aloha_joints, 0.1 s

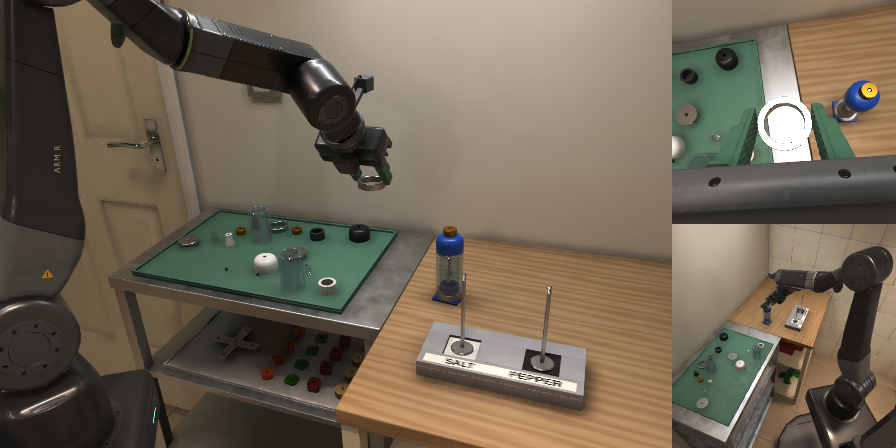R joints -26 25 86 27 35 -42, 577 257 254, 41 50 -77, 77 -64 0, 48. Torso joints 475. Base. Camera 364 -651 603, 14 89 -43, 98 -19 -7
[-0.459, 0.435, 1.492, 0.475, 0.618, -0.727, 0.44, 0.475, 0.000, 0.000, 0.000]

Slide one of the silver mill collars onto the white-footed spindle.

[-0.306, 0.470, 1.428, 0.620, 0.771, -1.026, 0.35, 0.475, 0.000, 0.000, 0.000]
